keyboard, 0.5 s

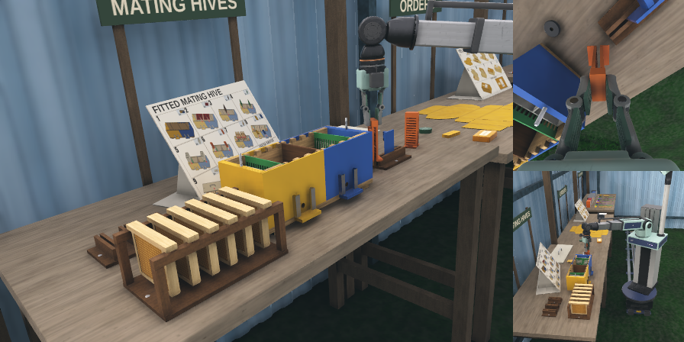R 290 255 1128, 0 100 0, 100 0 3, 17. Camera 408, -3 31 95, 100 10 0

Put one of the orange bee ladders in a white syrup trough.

> a28 r108 s18 e14 x17
